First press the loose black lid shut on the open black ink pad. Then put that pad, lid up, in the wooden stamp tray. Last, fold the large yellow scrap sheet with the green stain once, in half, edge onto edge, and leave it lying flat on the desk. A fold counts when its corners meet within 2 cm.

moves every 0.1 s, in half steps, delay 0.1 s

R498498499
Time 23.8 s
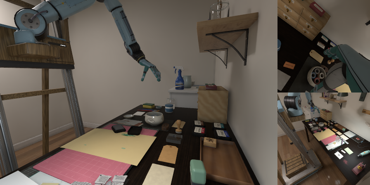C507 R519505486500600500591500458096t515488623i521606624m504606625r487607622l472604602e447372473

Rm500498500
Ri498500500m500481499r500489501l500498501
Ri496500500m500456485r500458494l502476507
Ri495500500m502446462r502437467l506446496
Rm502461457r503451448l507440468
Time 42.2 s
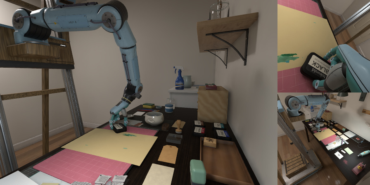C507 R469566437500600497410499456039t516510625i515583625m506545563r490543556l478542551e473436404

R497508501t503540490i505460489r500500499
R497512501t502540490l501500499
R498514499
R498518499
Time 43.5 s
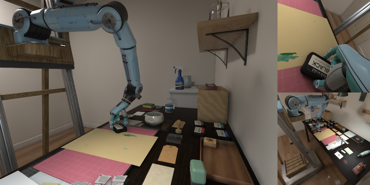C507 R469566436500600497410499456038t515511625i518583626m506545563r490543556l478542551e473437404

R500452500
hold
hold
Rt505540490
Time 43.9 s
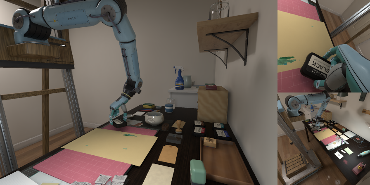C507 R469559436501600497410499456038t514511625i518583626m506545563r490543556l478542551e473430402

hold
hold
R516478487502486501500
R534460470503472499500
R560446449504450501500t506540490
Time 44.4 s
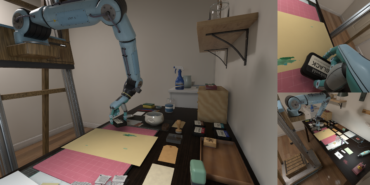C507 R469558436500600497411499455038t514511625i518583626m506545563r490543556l478542551e473430402

R575446437504434501500
R584458431502422501500
R588472429500416500500
R588482429500412500500
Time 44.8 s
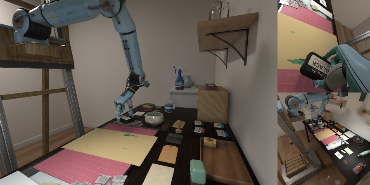C507 R480550428500600500429500430038t516511625i518582626m506545563r490543556l478542551e472421401

R588488429498412499500
R588488429498410499500
R588490429498410499500
R593490425498410499500
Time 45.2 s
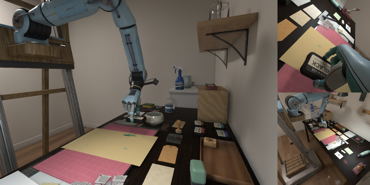C507 R492548418500600501462501407038t516511625i518582626m506545563r490543556l478542551e471416402

R599492419498412499500
R610494410498414499500
R619498401498416499500
R627498395501420498500
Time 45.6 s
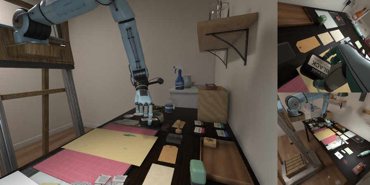C507 R509547404500600500515500401038t516510625i518582626m506545563r490543556l478542551e470413399

R631500393501424498500
R632502391501428498500
R632502391499428497500
R632504391499430497500e488552453
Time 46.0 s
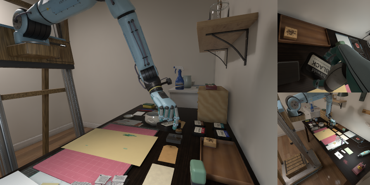C507 R529548388499600500554501416038t517511625i518582626m506545563r490543556l478542551e467414392

R629506393499432497500e494566465
R612512407499444497500e501574481
R591522424499456497500e506578499
R576528440499466497500e509590504
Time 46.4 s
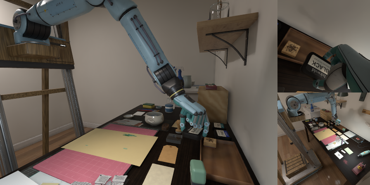C507 R549549371499600500580501440038t517511625i518582626m506545563r490543556l478542551e466422386

R566534451499474497500
R558538459499480497500
R542530470
R522520481501494498500
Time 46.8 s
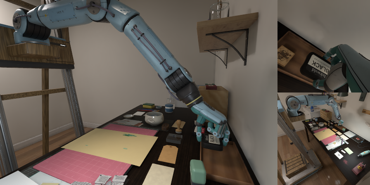C507 R560554363499600499589500454038t517510625i518582626m506545563r490543556l478542551e466436386

R509506489
hold
hold
hold
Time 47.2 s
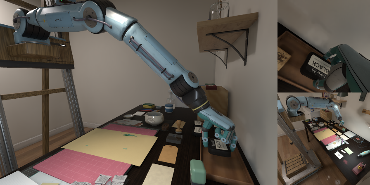C507 R563557360500600500590500457038t517510625i518582626m506545563r490543556l478542551e465444383

R503516499501498498500
R506532499t503533493i500468493m500501499
R507546497t503526495i499474495
R507544497t502522497i499478497
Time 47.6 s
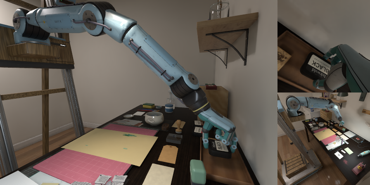C507 R563558360500600500590500457038t517510625i518583626m506545563r490543556l478542551e464447383

R504538498t501519498i501482498
R501528498t499516498i502484498
R500516500t499515499i502486499
Rt499514499i502487499
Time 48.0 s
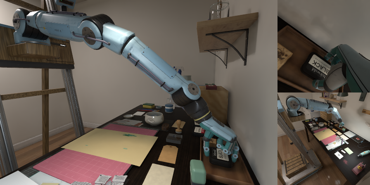C507 R564566360500600501590500457040t518510624i514583625m506546562r490543556l478542551e462458384

R499500502t499513499i502488499
Rt499512499i501488499
Ri501489499
hold
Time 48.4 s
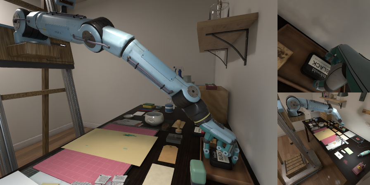C507 R564567360500600500590500457040t516509624i515583625m506546562r490543556l478542551e462459384

Rt500511499
hold
R499496502
Rt500511500
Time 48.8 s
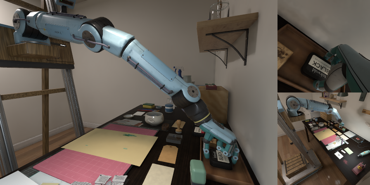C507 R565567360500600500590500457040t515509624i516583625m506546562r490543556l478542551e462459384

Ri501490500
R499496502
hold
hold
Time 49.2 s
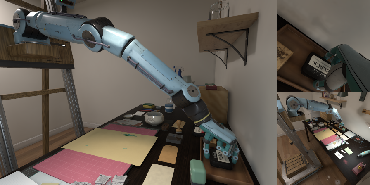C507 R565567360500600500590500457040t515510625i516584626m506546562r490543556l478542551e462459384

Rt500508500i500492500
Rt500503500i500497500
Rt500499500i500501500
hold
Rt500499500i500501500
Rt500499500
Rt500497500i500503500
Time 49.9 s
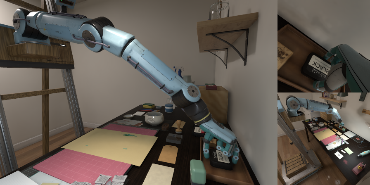C507 R565567360500600500590500457043t515508625i516586626m506546562r490543556l478542551e462459384

Rt500495500i500505500m500499503r500499502l500499502
Rt500496500m500499506r500499504l500499503
Rr500497505l501498506
Ri499501500m500500506r500499506l500499504
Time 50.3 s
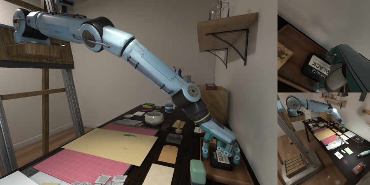C507 R565567360500600500590500457049t515504625i516590626m506545565r490542558l478541552e462459384

Rm500500505
Rm500499505r500501503l500500502
Rr500500502
Rr500500502
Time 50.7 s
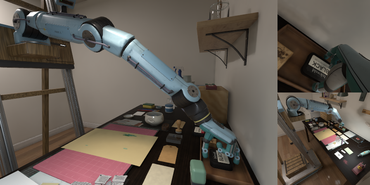C507 R565567360500600500590500457049t515503625i515591626m506544573r490541564l478540557e462459384

Rm500500501l500500502
hold
R499492502
R498470506
R494442513
R487410530498498499500e529360510
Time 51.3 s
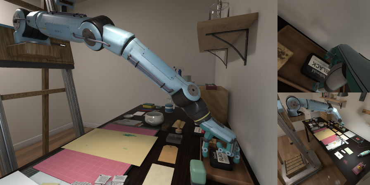C507 R565565360500600500590500457049t515503625i515591626m506544574r490541566l478540560e462458384

R476392547r500499500e534326532
R462398564499500502500e530330542
R452416579e513356528
R445432593e497378512
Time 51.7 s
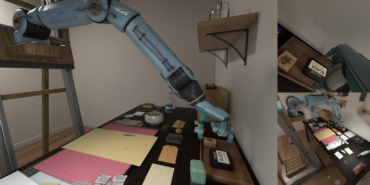C507 R562550367501600499591499458049t515503625i515591626m506544574r490540566l478540560e467435387

R441436610e491392506
R440434623
R437432631
R436432633
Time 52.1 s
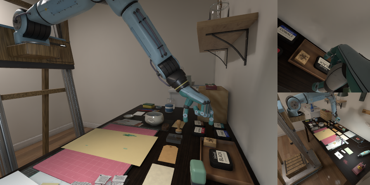C507 R553540384500600500591500458049t515503625i515591626m506544574r490540566l478540560e466417389

R435432630e487416523
R442438620e488424528
R452450598
R464464572
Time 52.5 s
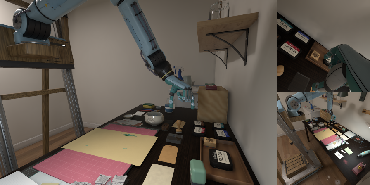C507 R544530403501600500591499458049t515503625i515591626m506544574r490540566l478540560e464403392

hold
R489488519
hold
hold
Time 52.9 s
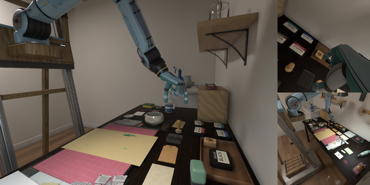C507 R540527410500600500591500458049t515503625i515591626m506544574r490540566l478540560e464398395

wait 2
R499500502
Re502502497
Re502500497
R497496501e502498497
Re503496499
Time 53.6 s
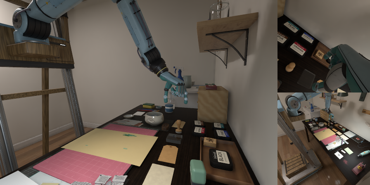C507 R540527411500600500591500458049t515503625i515591626m506544574r490540566l478540560e464398395

hold
hold
hold
hold
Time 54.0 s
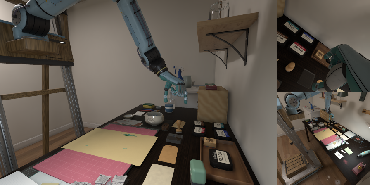C507 R540527410500600500591500458049t515503625i515591626m506544574r490540566l478540560e465398395

hold
Rt505486499i506491501m500497503
Rt505485499i506484501m500501507
Rt504486498i506487501m499503509
Ri503489500m499504509
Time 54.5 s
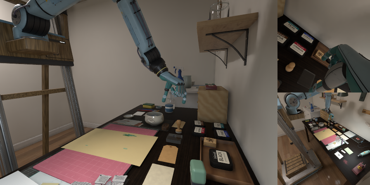C507 R540527410500600500591500458056t519491624i520582627m506542578r490540566l478540560e465398395

Ri501489500m499505509
Ri500489499m500505509
Ri499489499m500506509
Ri499489498m500507508
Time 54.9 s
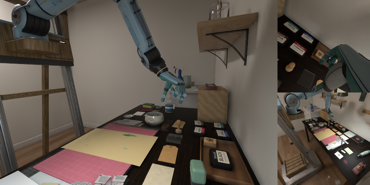C507 R540527410500600500591500458057t520486622i522566626m505549592r490540566l478540560e465397395

Ri499489498m500508508
Ri499489497m500509508
Rm500509507
Rm500510507
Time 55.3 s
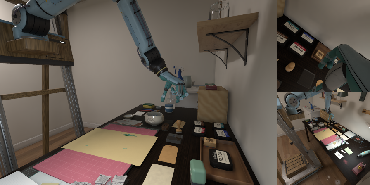C507 R540527410500600500591500458055t520486622i521552623m505559603r490540566l478540560e465397395

Rm500511506
Rm500511505
Rm500512505
R497498501500498500500m500512504
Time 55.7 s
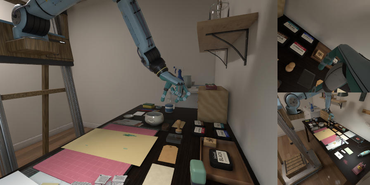C507 R540527410500600500591500458061t520485622i521550623m505573610r490540566l478540560e465397395

R496502499496496499500m500513503
R492506497492490502500m500513502
R488512497486484500500m500514501e508504517
R482518495480478501500m500514500e509502523
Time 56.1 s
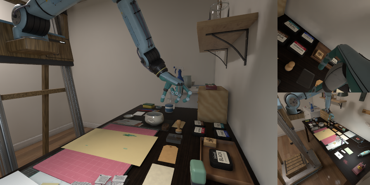C507 R540528410500600497592499460070t520485622i521550623m505590615r490540566l478540560e465398395

R477522494474470502500m500513500e512502532
R471526493469464503500m500509500e513502538
R467528492465456506500m500507501e516506542
R464528493461450505500m500505501e516502549
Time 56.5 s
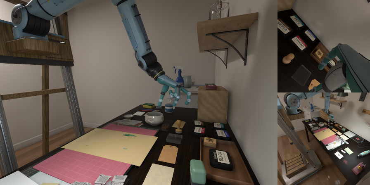C507 R537531409500599486596496473077t520486622i521550623m505605615r490540566l478540560e466398399

R462528492458444506500m500505501e517504554
R459526492455438506500m500505501e517502562
R457526493454430508500m500504501e516502566
R453522495453426510500m500504501e516504570
